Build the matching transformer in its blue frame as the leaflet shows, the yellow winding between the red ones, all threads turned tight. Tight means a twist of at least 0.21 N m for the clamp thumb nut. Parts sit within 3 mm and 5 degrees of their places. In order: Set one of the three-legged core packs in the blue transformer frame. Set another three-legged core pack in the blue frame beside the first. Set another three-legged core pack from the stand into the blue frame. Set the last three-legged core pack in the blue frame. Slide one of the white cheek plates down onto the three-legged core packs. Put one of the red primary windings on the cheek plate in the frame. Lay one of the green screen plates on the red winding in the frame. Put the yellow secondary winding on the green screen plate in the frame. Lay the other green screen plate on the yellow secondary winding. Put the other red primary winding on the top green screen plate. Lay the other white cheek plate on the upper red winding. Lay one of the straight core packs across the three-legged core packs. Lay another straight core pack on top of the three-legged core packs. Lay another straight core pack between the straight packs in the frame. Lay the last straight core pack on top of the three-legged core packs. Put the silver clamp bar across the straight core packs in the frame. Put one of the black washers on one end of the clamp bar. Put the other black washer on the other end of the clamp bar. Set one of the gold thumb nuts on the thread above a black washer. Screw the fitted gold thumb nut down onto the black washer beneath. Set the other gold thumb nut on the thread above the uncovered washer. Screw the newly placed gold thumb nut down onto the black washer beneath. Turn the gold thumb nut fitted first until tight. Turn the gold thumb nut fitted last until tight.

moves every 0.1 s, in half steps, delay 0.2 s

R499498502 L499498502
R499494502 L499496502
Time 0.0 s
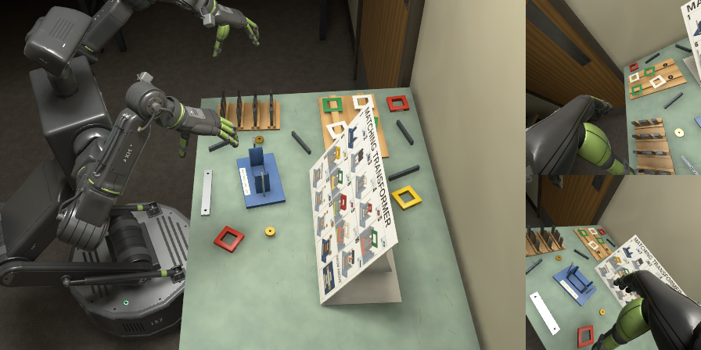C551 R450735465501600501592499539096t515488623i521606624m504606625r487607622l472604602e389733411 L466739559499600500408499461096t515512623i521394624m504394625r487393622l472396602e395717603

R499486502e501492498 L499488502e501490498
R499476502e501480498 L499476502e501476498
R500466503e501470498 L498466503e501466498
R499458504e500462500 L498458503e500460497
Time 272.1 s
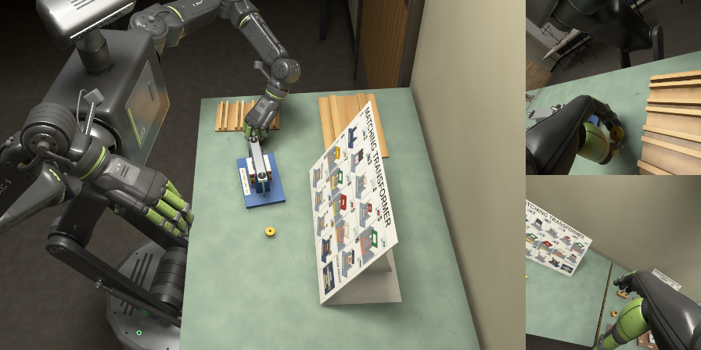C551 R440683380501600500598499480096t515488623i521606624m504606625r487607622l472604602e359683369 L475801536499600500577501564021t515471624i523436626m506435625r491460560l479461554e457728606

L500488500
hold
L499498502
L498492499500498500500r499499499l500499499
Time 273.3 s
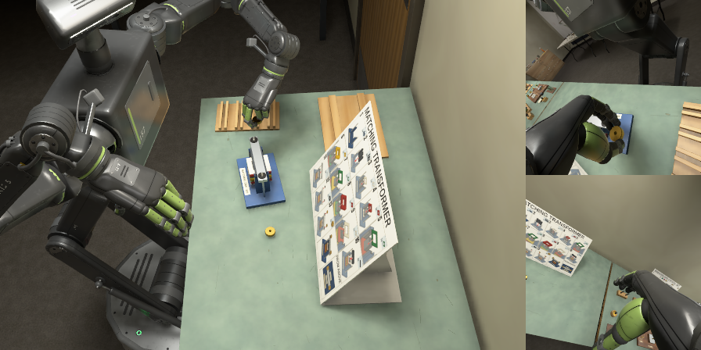C551 R440683380501600500598499480096t515488623i521606624m504606625r487607622l472604602e359683369 L477773524497600502564501577021t515471624i523436626m506435625r490457556l478459551e462720603

L506484406500478503500
L506496406500478503500e550498442
L504506407499478504500e545502441
L505514408499478502500e543506435
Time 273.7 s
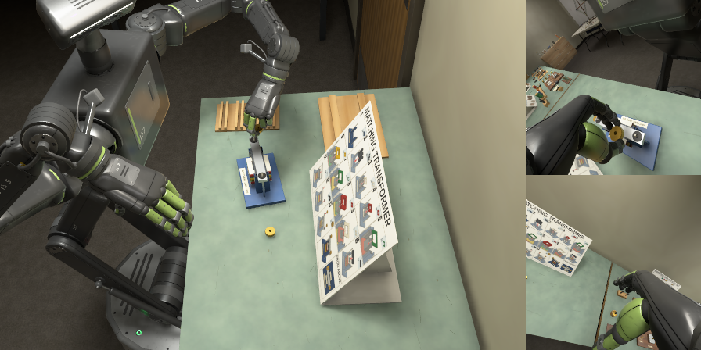C551 R440683380501600500598499480096t515488623i521606624m504606625r487607622l472604602e359683369 L478768505494600502551501586021t515471624i523436626m506435625r490457556l478459551e473720592

L504526412499480502500e537514435
L504530420499484502500e532516436
L501522453499490502500e518510461
L501508486
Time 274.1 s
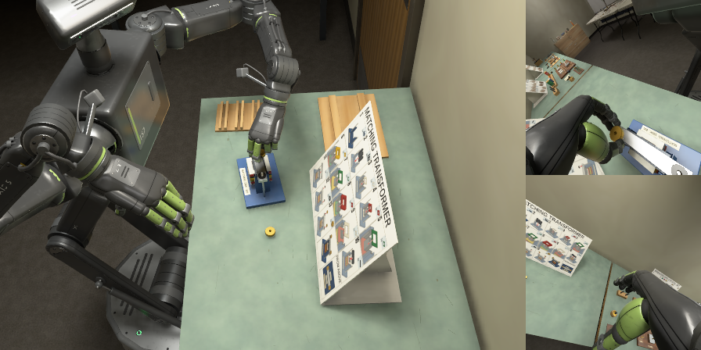C551 R440683380501600501598499480096t515488623i521606624m504606625r487607622l472604602e359683369 L479772485492600501537502593021t515471624i523436626m506435625r490457556l478459551e482723577

hold
L498498506
hold
hold
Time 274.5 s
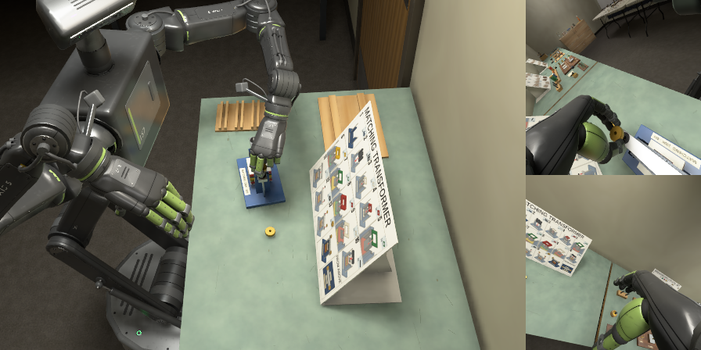C551 R440683380501600501598499480096t515488623i521606624m504606625r487607622l472604602e359682369 L479774481491600501534502594021t515471624i523436626m506435625r490457556l478459551e482723576

L499508502
L500514503500500503500
L499516504
L499512504
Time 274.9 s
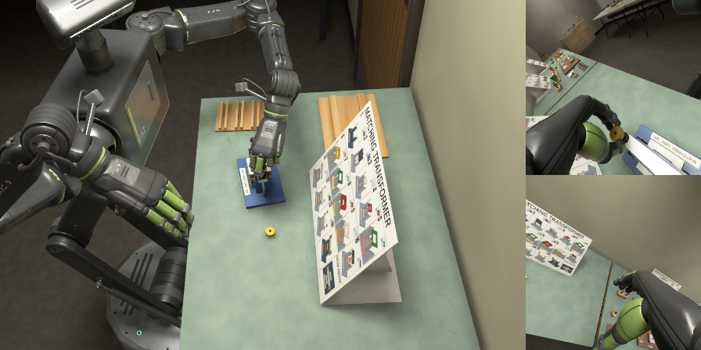C551 R440683380501600501598499480096t515488623i521606624m504606625r487607622l472604602e359683369 L479775481491600501534502594021t515471624i523436626m506435625r490457556l478459551e482724576

L498510503
L499508502
hold
hold
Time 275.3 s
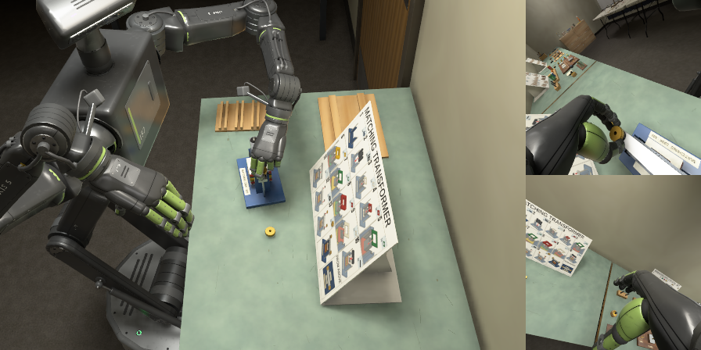C551 R440683380501600501598499480096t515488623i521606624m504606625r487607622l472604602e359683369 L479778481490599501534503594021t515471624i523436626m506435625r490457556l478459551e482725576

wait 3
Lt500495499i500503499m500503499
Lt500501500i500501500m500501500
Lt500502500i500498500m500498500
Lt500504500i500496500m500496500
Lt500510500i500488500m500489500r500501502l500501501
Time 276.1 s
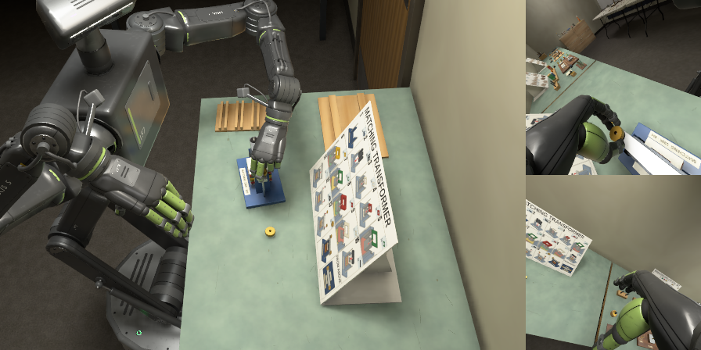C551 R440683380501600501598499480096t515488623i521606624m504606625r487607622l472604602e359682369 L479778481490599501534503594023t515472624i524434626m506434625r490457556l478459551e482726576

Lt500510500i500489499m500489500r500504503l500502505
Lt500507500i500493499m500494500r500501505l500501504
Lr500501504l500501503
Lr500499505l501501505
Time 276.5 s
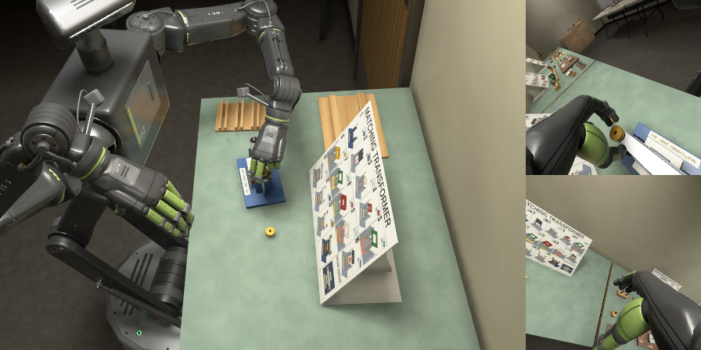C551 R440683380501600501598499480096t515488623i521606624m504606625r487607622l472604602e359682369 L479778481490599501534503594044t515482624i524423625m506423625r490460559l478460554e482726576

Li500501500r500501505l501501504
L507498508499500494500r500501504l501500504
L521500516499500484500r500500502
L513500523499500482500r500500501
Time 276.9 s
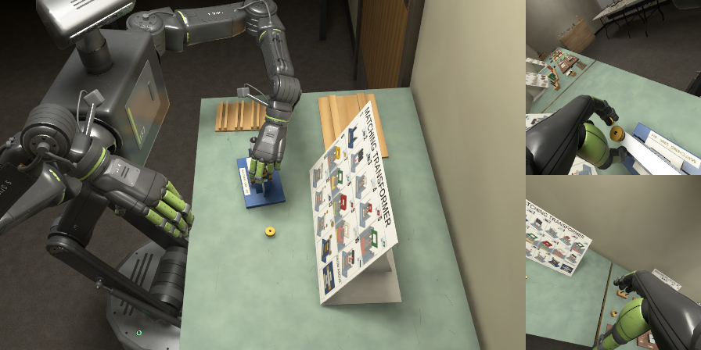C551 R440683380501600501598499480096t515488623i521606624m504606625r487607622l472604602e359683369 L480778481491600501534502594044t515483624i524424625m506423625r490460565l479461559e482725576

L479500524
L462500529
L465502536i500505500
L484502543m501507499
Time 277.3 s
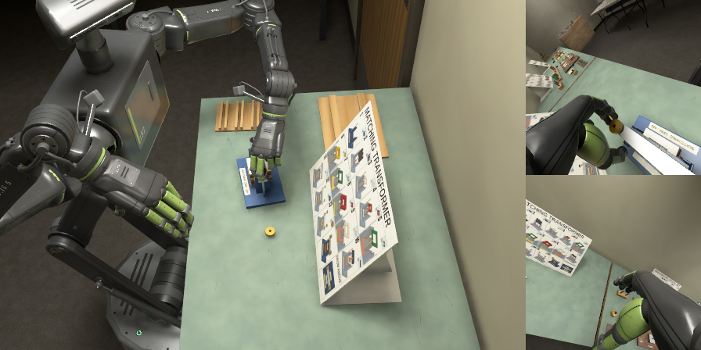C551 R440684379501600501598499480096t515488623i521606624m504606625r487607622l472604602e359682369 L479778485500600500534500594047t515483624i524423625m506418626r490460566l479461560e480724581

L507502550i500501500m500511498
L535500540i500499500m499513498e487492523
L559498515i500499500m498512498
L564500486
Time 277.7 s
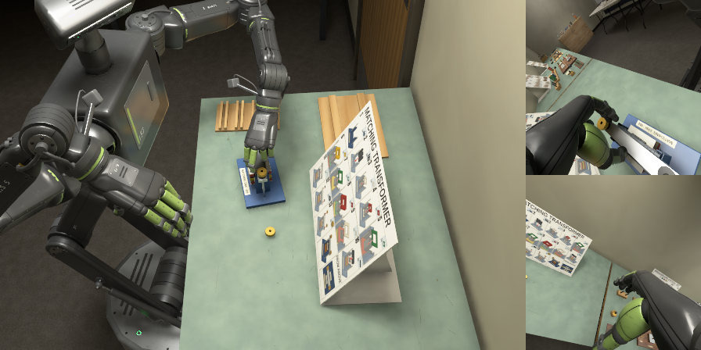C551 R440683380501600500598499480096t515488623i521606624m504606625r487607622l472604602e359682369 L479779493499600500535500594043t515483624i524425625m507424625r490460566l479461560e476724588

L558500464m500498501
L533498450m500496501
L498498438m500496501
L470498454
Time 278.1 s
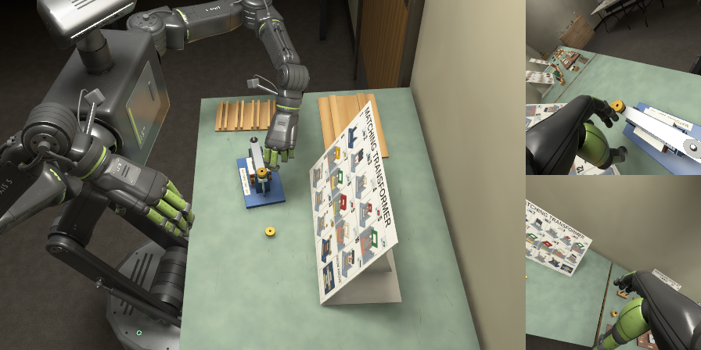C551 R441683380501600501598499480096t515488623i521606624m504606625r487607622l472604602e359683369 L491779487499600501535500594042t515483624i524424625m506426625r490460566l479461560e480725580

L456498494m500499500e499494504
L453498525m500499500e488490529
L450498529e486492532
L451500531
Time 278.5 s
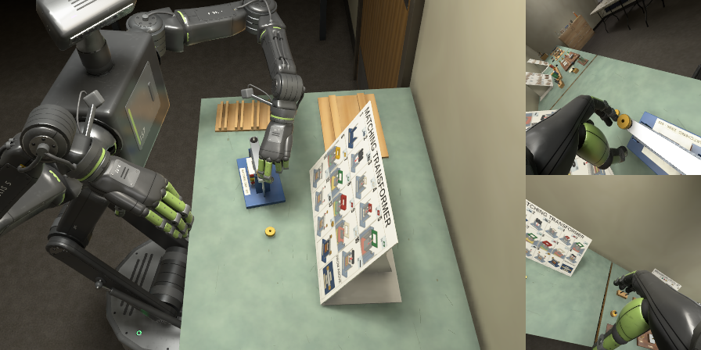C551 R440683380501600501598499480096t515488623i521606624m504606625r487607622l472604602e359682369 L484779483500600500534500594045t515482624i523420626m506424625r490460566l479461560e481724578

L466500534i500505500
L486500545m501507499
L509500550i500501500m500510499
L535500540m499512498
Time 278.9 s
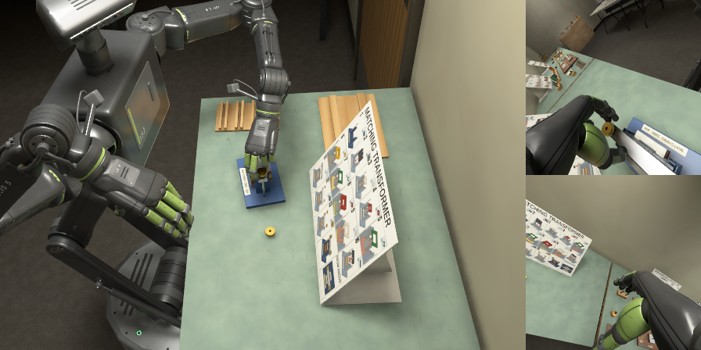C551 R440683380501600501598499480096t515488623i521606624m504606625r487607622l472604602e359682369 L476779489499600500535500594047t515483624i524424626m507416626r490460566l479461560e478723585

L558500517i500499500m498511498
L567500488
L560500465m500499500
L535498448m500496501e529498449
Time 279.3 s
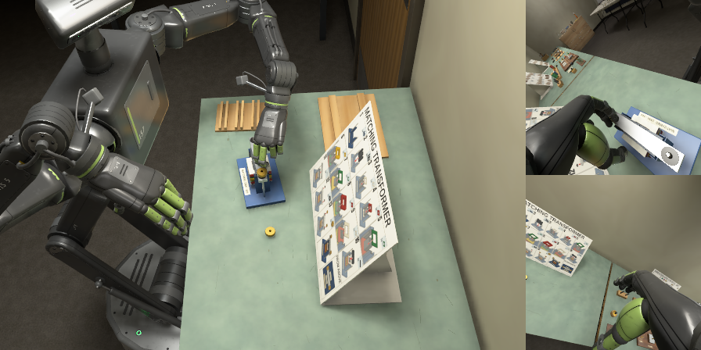C551 R440683380501600500598499480096t515488623i521606624m504606625r487607622l472604602e359683369 L486779493499600500535500594041t515483624i524424626m506428624r490460566l479461560e477724585

L498498438e529492446
L471496455e517498465
L456496494e499502502
L453498522e489496524
